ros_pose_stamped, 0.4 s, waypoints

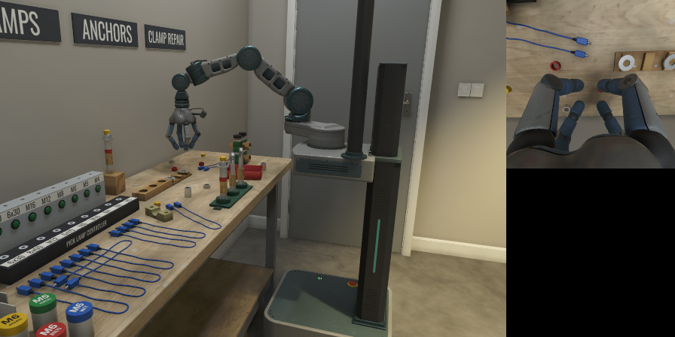R 642 94 107, -1 -1 -100, 72 69 -1, 40, tips 0 -29 157, 29 0 157, 0 30 157, -29 0 157. Base. Camera -161 1585 452, 30 -92 -26, -95 -32 1
pose: {position: {x: 0.6423, y: 0.0938, z: 0.1070}, orientation: {x: -0.390, y: -0.921, z: 0.004, w: 0.004}}
gripper: {position: 0.0401}
thumb: {thumb_x: 0.0000, thumb_y: -0.0295, thumb_z: 0.1574}
index: {index_x: 0.0294, index_y: 0.0000, index_z: 0.1570}
middle: {middle_x: 0.0000, middle_y: 0.0297, middle_z: 0.1572}
ring: {ring_x: -0.0295, ring_y: 0.0000, ring_z: 0.1572}
base: {forward: 0.0000, left: 0.0000, turn_left: 0.000}

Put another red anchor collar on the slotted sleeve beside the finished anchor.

pose: {position: {x: 0.6717, y: 0.1289, z: 0.0754}, orientation: {x: -0.378, y: -0.926, z: 0.001, w: -0.001}}
gripper: {position: 0.0403}
thumb: {thumb_x: 0.0000, thumb_y: -0.0297, thumb_z: 0.1574}
index: {index_x: 0.0300, index_y: 0.0000, index_z: 0.1570}
middle: {middle_x: 0.0000, middle_y: 0.0296, middle_z: 0.1572}
ring: {ring_x: -0.0300, ring_y: 0.0000, ring_z: 0.1573}
base: {forward: 0.0002, left: 0.0000, turn_left: 0.000}
